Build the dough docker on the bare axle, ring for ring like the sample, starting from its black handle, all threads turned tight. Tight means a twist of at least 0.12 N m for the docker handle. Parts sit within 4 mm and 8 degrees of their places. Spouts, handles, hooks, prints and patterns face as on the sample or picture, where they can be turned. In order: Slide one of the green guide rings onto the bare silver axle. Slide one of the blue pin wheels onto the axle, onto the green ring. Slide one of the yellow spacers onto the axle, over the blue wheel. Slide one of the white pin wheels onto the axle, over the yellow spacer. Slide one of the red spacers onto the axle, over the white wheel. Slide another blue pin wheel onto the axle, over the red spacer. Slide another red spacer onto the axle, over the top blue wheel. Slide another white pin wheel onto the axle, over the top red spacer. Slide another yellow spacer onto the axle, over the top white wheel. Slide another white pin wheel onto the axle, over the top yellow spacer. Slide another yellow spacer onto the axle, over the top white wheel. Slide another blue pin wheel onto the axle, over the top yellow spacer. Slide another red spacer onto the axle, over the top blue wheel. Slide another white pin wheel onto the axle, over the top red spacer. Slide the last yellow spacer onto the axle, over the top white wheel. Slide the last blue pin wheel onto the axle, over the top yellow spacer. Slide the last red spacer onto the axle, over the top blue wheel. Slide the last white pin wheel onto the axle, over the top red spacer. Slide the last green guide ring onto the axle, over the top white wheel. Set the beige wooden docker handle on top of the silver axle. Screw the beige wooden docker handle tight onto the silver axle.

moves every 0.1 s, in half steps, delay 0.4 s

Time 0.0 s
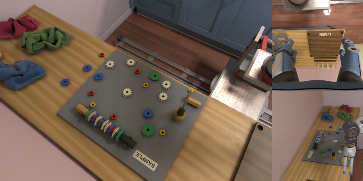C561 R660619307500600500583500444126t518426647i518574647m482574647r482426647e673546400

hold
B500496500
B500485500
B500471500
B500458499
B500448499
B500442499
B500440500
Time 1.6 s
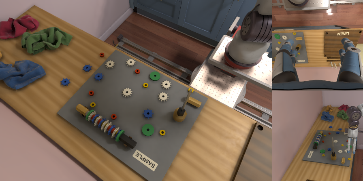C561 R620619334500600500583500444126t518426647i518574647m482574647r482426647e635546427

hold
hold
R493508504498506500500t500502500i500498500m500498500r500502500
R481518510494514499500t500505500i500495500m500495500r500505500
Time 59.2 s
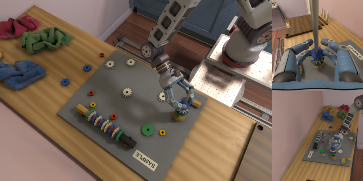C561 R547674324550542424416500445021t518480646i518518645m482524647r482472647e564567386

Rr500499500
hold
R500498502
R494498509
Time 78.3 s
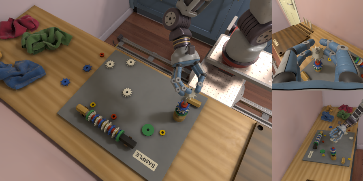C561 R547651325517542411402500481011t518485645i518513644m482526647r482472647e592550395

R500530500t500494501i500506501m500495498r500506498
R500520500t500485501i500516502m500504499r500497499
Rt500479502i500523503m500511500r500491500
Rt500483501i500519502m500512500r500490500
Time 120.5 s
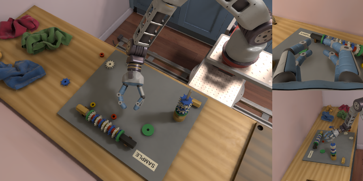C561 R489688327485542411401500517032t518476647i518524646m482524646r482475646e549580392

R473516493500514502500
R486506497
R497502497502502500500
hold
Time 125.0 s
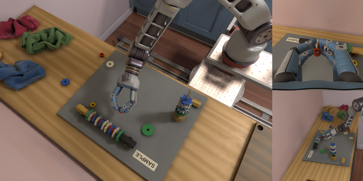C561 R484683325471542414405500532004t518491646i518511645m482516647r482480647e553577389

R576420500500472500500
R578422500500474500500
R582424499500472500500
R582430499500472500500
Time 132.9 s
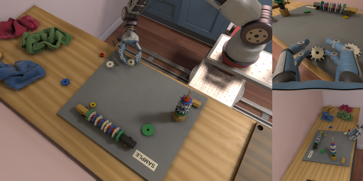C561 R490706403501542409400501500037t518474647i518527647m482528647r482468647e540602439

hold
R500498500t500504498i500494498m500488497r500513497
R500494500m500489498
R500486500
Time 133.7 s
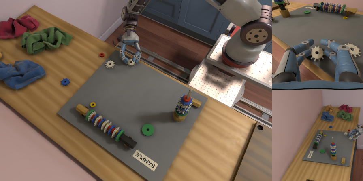C561 R490705403500542409400500500014t518484644i518515644m482525646r482471646e541601439

R537430447500496500500
R546432437500494500500
R549434434500494500500
R547434433500494500500
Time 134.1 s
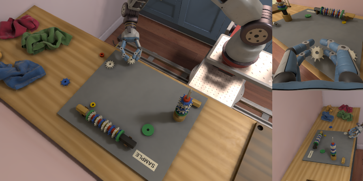C561 R491697401500542409400500500012t518485644i518514644m482525647r482472646e544594437

R547434433
R547434433498496500500
R548434436498494500500
R549436434498494500500
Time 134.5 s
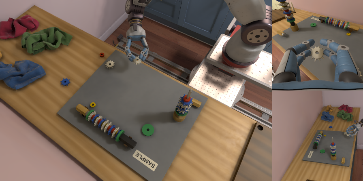C561 R500682388503543410400500496012t518485644i518514644m482525647r482472646e553579428

R549434434500494500500
R547434433500494500500
R547436433498494500500
R549438432498494500500
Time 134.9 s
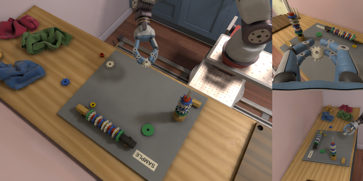C561 R511667374506543410400500493012t518485644i518514644m482525647r482472646e564566418

R551440432500494500500
R552444430500494500500
R553448426
R553454424498496500500
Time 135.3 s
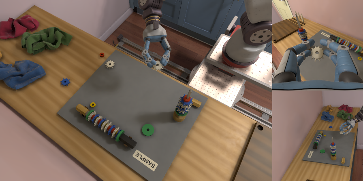C561 R521653359510543410401500489012t518485644i518514644m482525647r482472646e579556409

R556462423498494500500
R550478430500494500500
R545490441500496500500
R531500458
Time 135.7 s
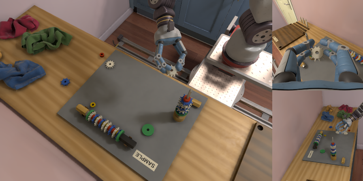C561 R533641343513543411401500486012t518485644i518514644m482525647r482472646e594549402

R518502476498498500500
R507502489
hold
hold
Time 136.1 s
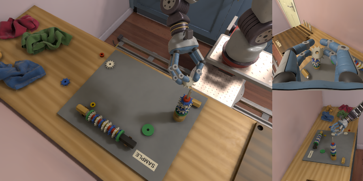C561 R544635328516543411402500482012t518485644i518514644m482525647r482472646e604546399

hold
hold
R498510500
R498522500
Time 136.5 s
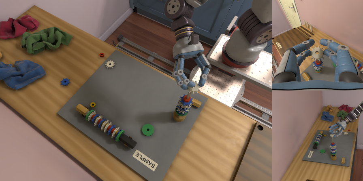C561 R547636325517542411402500481012t518485644i518514644m482525647r482472646e605546398

R500530500
R500534500
R500542500
R500550498
R500552500
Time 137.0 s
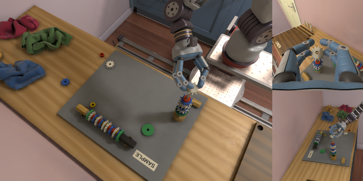C561 R546639325517542411402500481012t518485644i518514644m482525647r482472646e603547397

R500550500
R500538500t500494502i500506502m500495499r500506499
R500524500t500485502i500516503m500504500r500498500
R500512500t500479502i500522503m500511500r500492500
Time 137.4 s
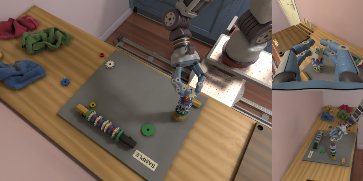C561 R547649325517542411402500481012t518485644i518514644m482525647r482472646e596549396

Ri500518501m500512500r500490500
R500500500i500511500r500492500
hold
Rr500499500
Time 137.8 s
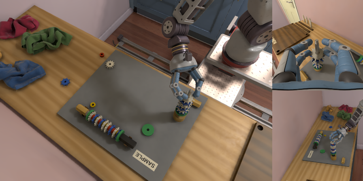C561 R547656325517542411402500481030t518476646i518522646m482526647r482472646e589551394

Rt500499500
R500500502
R497498512
R494496525
R485496546500502500500
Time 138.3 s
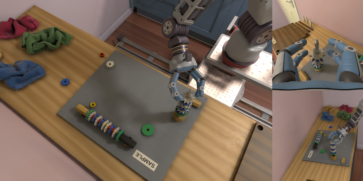C561 R547656325517542411402500481057t518463647i518537647m482537647r482463646e589552394

R471500559500504500500t500502500i500498500m500498500r500502500
R441514548500508500500t500505500i500495500m500495500r500505500
R415532527500512500500t500509500i500491500m500491500r500508500
R403542511500514500500t500511500i500489500m500489500r500511500
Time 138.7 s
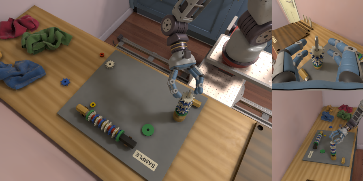C561 R545655330517542411402500482058t518463647i518537647m482537647r482463646e589551396

R400544507500516500500t500503499i500495499m500495499r500505499
R401544503500516500500t500508498i500489497m500488497r500512497
R401544503500518500500t500502500i500498500m500498500r500501500
R401544503500518500500t500501500m500499500
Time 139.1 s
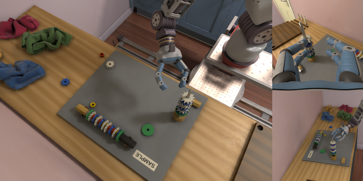C561 R531660337511542410401500488046t518469647i518531647m482532647r482468647e581555399

R400544505502518500500t500505499i500493499m500493499r500506499
R402544505502518500500t500500501i500500501m500501501r500500501
R403544503500516502500t500503499i500496499m500496499r500504499
R401544503500516502500t500497501i500504501m500504501r500497501
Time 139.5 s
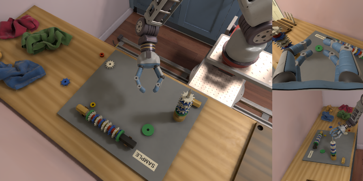C561 R506671338499542409400501501032t518475646i518524646m482524646r482475646e562567399

R401544503500518500500r500498501
R403542503500518500500t500498501
R403544503500518500500
R401544503500518502500
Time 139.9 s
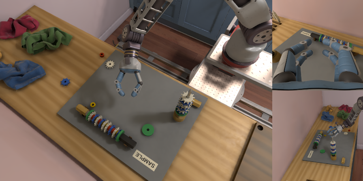C561 R487680339490542410401500511027t518478646i518521646m482521646r482478646e552576399

R403542501500516502500
R413538502500514500500
R425532503500514500500
R446522501500510500500
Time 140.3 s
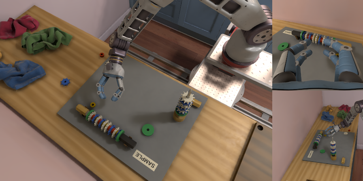C561 R465689340479542412403501524032t518475647i518524646m482524646r482475647e541589399

R469512501500506502500
R486506499500504502500
R496502499
hold
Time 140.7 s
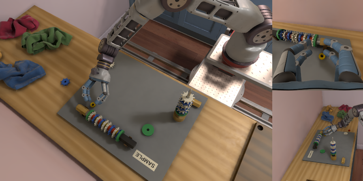C561 R446698340470542415406501534032t518475647i518524646m482524646r482475647e532604398

hold
hold
R500508500502500499500
R500518500504500499500
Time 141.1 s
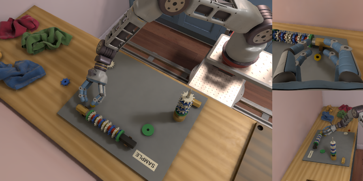C561 R444699340468542415406500535032t518475647i518524646m482524646r482475647e532606398

R502528500504500499500
R502532500504500499500
R500528500
R500518500
R500510502
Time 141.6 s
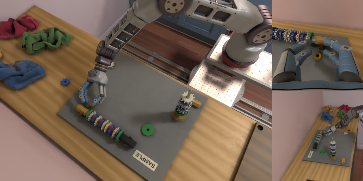C561 R444701340468544416406500535032t518475647i518524646m482524646r482475647e531606398

hold
hold
hold
R502502500498500501500t500504500i500497500m500497500r500504500
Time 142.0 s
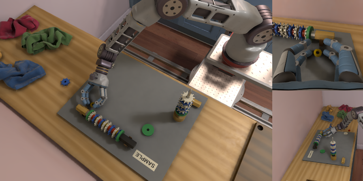C561 R444706340469545416406500535032t518475647i518524646m482524646r482475647e530610397

R501502502495500503500t500507500i500494500m500493500r500507500
R500502502496500501500t500510500i500490500m500490500r500510500
Rt500511500i500489500m500489500r500513499
Rt500503499i500497499m500497499r500507498
Rt500500499i500499499m500498499r500506498
hold
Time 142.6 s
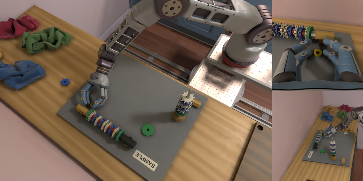C561 R445706341468543416406500535027t518479647i518522646m482522646r482476647e530610398

hold
hold
hold
R500498500r500506498
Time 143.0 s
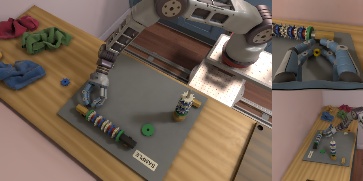C561 R445706341468542415406501535012t518486646i518515646m482517647r482479648e530611398

R500494500
R500486500
R502476500
R511458498500498500500
R524442495500494500500
R549432491500490500500
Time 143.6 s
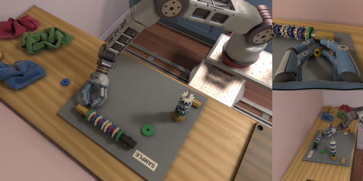C561 R444706341468542415406501535013t518485646i518515646m482518647r482481647e530610398

R573434489500486500500
R583436487500482500500
R586440486500480500500
R588440486500480500500
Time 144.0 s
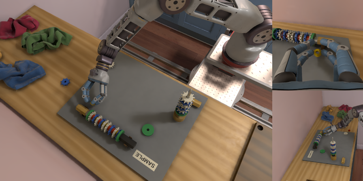C561 R447697340470542415406500534013t518485646i518515646m482518647r482481647e533603398

R588440486500482500500
R588438486500482500500
R588438486500480498500
R588440486500480498500
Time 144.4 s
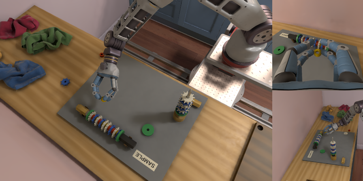C561 R464683338480542412403500522013t518485646i518515646m482518647r482481647e542587398

R588440484500480500500
R586438486500480500500
R586440486500480500500
R588440486500482498500
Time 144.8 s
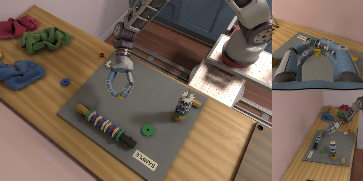C561 R484670335492542410400500509013t518485646i518515646m482518647r482481647e554574397

R590440485500482498500
R590442487500480500500
R590446487500480500500
R590450485500480500500
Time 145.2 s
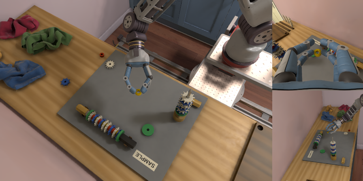C561 R503656331504543410400499495013t518485646i518515646m482518647r482481647e568563396

R590454485500480500500
R586466486499482498500
R575478487499486498500
R554492490500490500500
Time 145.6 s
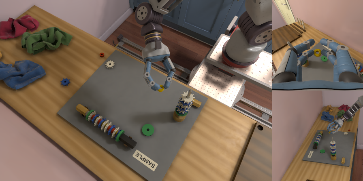C561 R523643328516543411402500482013t518485646i518515646m482518647r482481647e583554396

R532500495500494500500
R515502497
R504500499500498500500
hold
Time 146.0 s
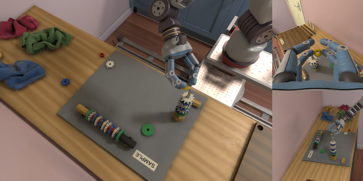C561 R542636325528542414405500470013t518485646i518515646m482518647r482481647e596549396

hold
hold
hold
hold
